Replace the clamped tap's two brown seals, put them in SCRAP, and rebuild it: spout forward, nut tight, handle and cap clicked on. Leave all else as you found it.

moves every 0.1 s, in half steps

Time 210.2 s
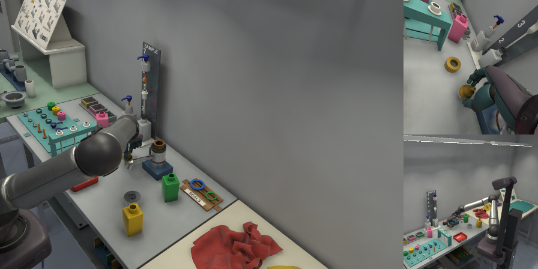C534 R451704502500600500497500600037t515521624i523573625m506573625r490541561l478540555e456619392

Ri500499500m500499500l500500502
Rr500500502
Ri500499500r500500502l500500502
Rr500500502
Rr500500502l500500502
hold
R499492499t500492500i500509500m500509500r500499501l501500502
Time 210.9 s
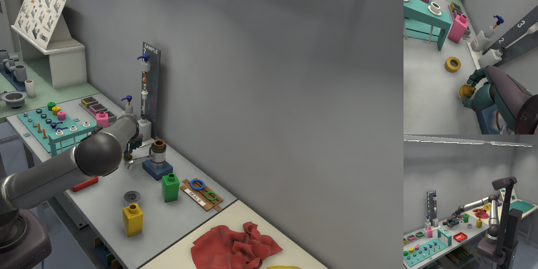C534 R451704502500600500497500600036t515521624i523572625m506572625r490541565l478540558e456619392

R499482499
R499462499
R499442499
R503422497500502500500e486486480
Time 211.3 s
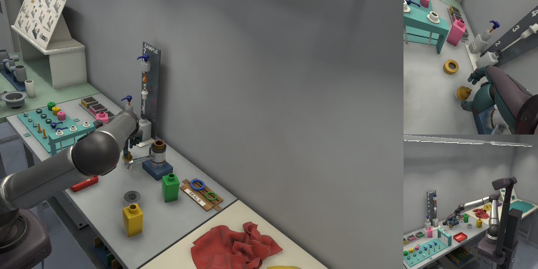C534 R451699502500600500497500600052t515514624i523581625m506581625r490540566l479539559e455617391

R508410497500508500500e480478477
R525406493500514500500
R553404488503524500500
R583412482503530500500
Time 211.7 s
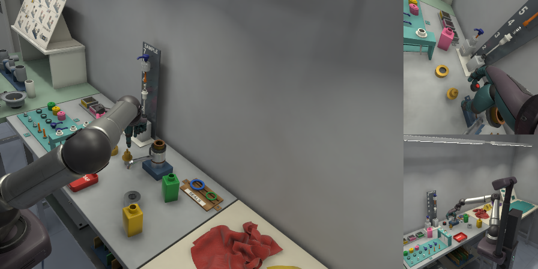C534 R457683501500600501506499600052t515513624i523581625m506581625r490540566l479539560e451613387

R606424477503534500500
R616446475503532500500
R616468475503532500500e501504490
R598494477501526499500e507510495
